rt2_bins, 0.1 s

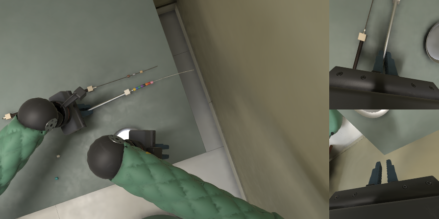R 641 153 893, 13 -51 -85, 97 24 0, 14. L 698 406 779, 22 -26 -94, -77 -63 0, 7. Camera 688 167 1677, 8 1 -100, 25 -97 1

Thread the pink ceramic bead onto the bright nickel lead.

0 128 128 128 128 128 128 223 128 128 128 127 128 128 194
